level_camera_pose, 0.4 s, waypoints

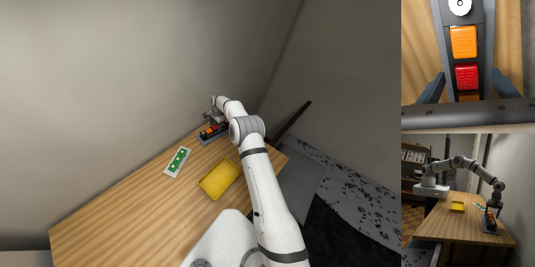R 102 684 636, 0 100 -1, -55 1 83, 76. Base. Head 45 50. Camera 1633, 0 77 64, 100 0 0
R525671409500600499445501583076 B500500500 E500500

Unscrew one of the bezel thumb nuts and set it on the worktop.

R526682409500600499446501584076
